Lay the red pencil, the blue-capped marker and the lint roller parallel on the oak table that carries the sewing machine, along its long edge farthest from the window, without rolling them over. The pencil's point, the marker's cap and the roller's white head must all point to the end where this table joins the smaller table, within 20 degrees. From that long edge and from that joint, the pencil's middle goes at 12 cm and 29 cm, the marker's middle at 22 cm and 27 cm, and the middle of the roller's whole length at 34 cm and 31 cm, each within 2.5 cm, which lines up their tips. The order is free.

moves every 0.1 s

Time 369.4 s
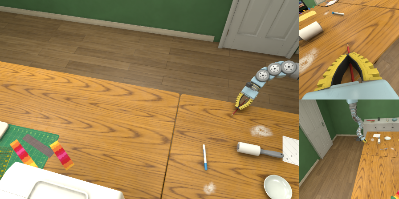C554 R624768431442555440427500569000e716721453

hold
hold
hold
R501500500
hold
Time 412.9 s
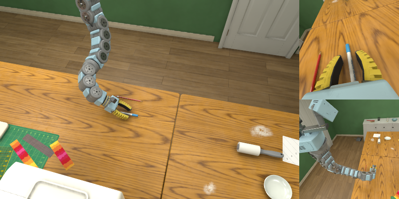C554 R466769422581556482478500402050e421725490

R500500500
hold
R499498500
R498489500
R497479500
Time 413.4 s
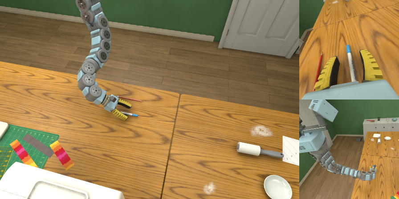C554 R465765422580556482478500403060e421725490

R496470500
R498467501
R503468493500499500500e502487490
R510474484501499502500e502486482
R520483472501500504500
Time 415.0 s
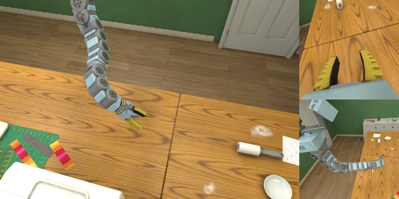C554 R487747396573567484478500402060e429703463

B501502500
B502507500
R500500500 B504513500
B507520500
B509528500
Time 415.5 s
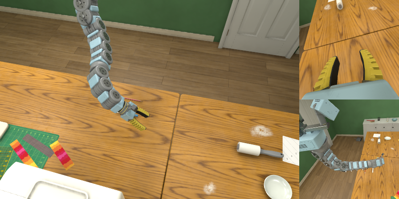C554 R492747395573567483478500402060e435703462

B511534500
B513540501
B514545501
B516550500
B518555500
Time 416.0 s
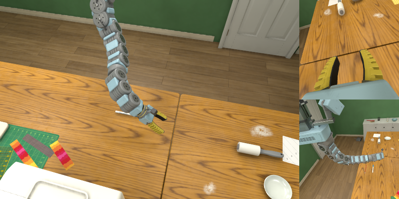C554 R516747390573567484478500402060e459703457

B519559500
B520561501
B521564501
B521566500
B521567500
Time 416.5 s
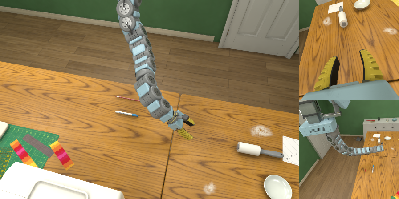C554 R552747382573567484478500402060e494703449

B522567500
B522566501
B521565501
B520563500
B520561500
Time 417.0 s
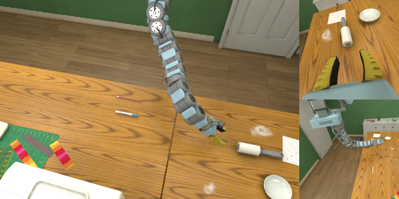C554 R590747373573567484479500402060e532703440

B519557500
B517553501
B516549501
B514544500
B512538500
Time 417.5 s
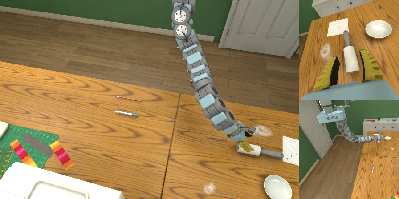C554 R620747367573567484479500402060e562703434

B511531500
B509525500
B506519500
B503512500
hold
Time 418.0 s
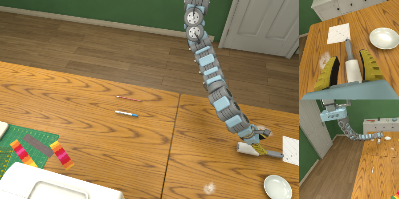C554 R633747364573567484479500402060e575703431

hold
hold
hold
hold
R513507498
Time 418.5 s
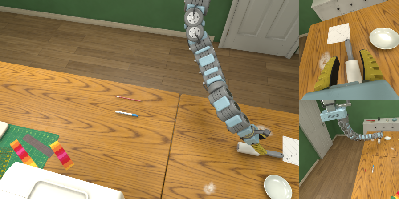C554 R633747364573567484478500402060e575703431

R526515495500501500500
R534520495
R533524496e511498486
R525526496e510501486
R517526498500501500500e508502488
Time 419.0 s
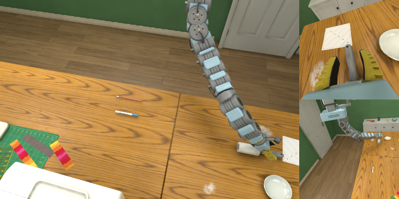C554 R649760361573567484478500402060e579701423

R508521498e505500489
R505516500
R502508500
hold
hold
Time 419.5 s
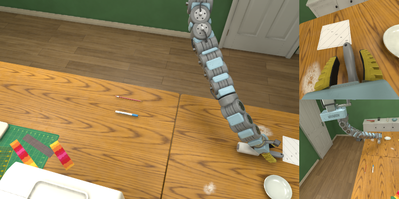C554 R651765361573567483478500403060e580700419

hold
R500500500500500500460
R500500500500500500460
R500500500500500500460
R500500500500500500460
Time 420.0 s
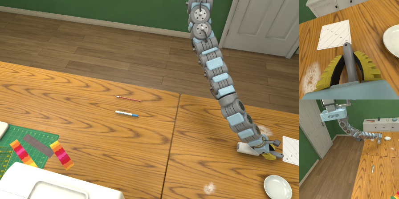C554 R651765361573567483477500403026e580700419

R500500500500500500472
hold
R500499500
R500493500
R500485500
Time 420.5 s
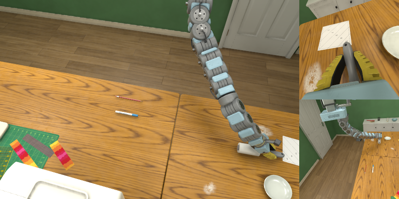C554 R651763361572567483477500403024e580700420

R500475500
R500467500
R501468500
R501472499
R501484500
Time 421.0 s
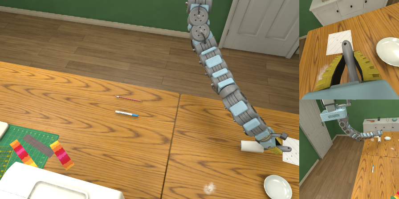C554 R651747360573567483477500403024e583700425

R501495500
hold
hold
R499499486500505500500
R499498470500510500500
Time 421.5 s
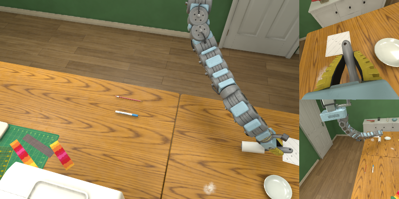C554 R651747357572566480473501404024e583698423

R496496458499514499500
R493496454499517499500
R488497455498519499500e500484482
R485496457498520499500e502488487
R482499463499520499500
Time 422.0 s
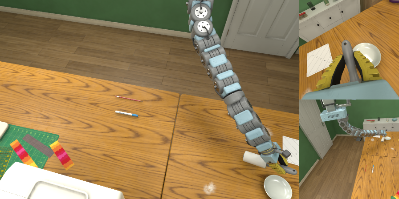C554 R645746333564564457444501417024e581688411

R480497464498520500500
R478498468498520500500
R475499471499520500500
R472500476500520500500
R471497478499520500500
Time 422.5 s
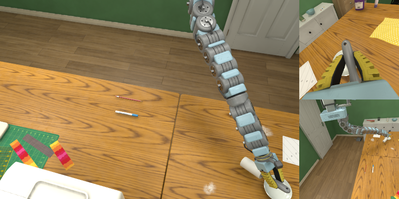C554 R632745318546562436418501443024e582679406

R468499482500520501500
R468499486500521501500
R467499490500521501500
R465498494500520501500
R464499498501520501500
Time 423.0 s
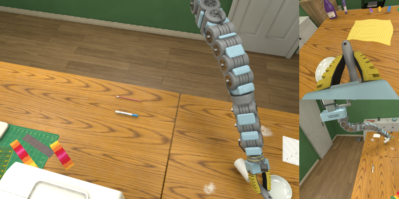C554 R613745311520561423403500475024e586668401

R465498500501521501500
R465499505501521501500
R463499509500521502500
R463499512501521502500
R465500516501521501500
